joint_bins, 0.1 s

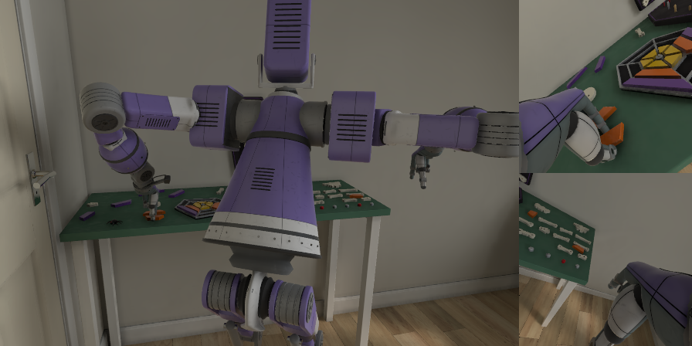R joints 115 113 -90 129 84 -50 8, 360 -406 161, 0 0 -100, 98 17 0, 72, tips 15 -12 123, 15 106 124, 6 44 74, -10 40 66. L joints 104 146 -128 132 24 -16 53, 130 474 16, 0 0 -100, -90 -43 0, 10, tips 15 -28 124, 15 -64 126, 6 -43 74, -10 -40 66. Torso joints 406. Base. Camera -866 -209 469, 93 27 -25, 28 -96 1

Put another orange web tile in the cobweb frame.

128 128 128 128 128 128 128 190 128 128 128 128 128 128 128 128 128 128 128 128 128 128 128 128 128 128 128 0 129 124 127 129 132 127 128 128 127 128 128 127 128 128 128 128
